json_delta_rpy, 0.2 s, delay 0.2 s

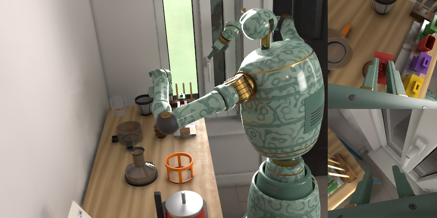R 611 -248 243, 61 14 -78, 24 -97 0, 37. L 533 273 191, 48 -29 -83, -52 -85 0, 15. Base. Camera -740 1445 1040, 65 -61 -46, -72 -69 -10

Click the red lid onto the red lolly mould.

{"left": {"position": {"x": -6.3, "y": -42.1, "z": -2.7}, "rotation": {"roll": -0.1, "pitch": 0.1, "yaw": -3.7}, "grip": 0.08}}
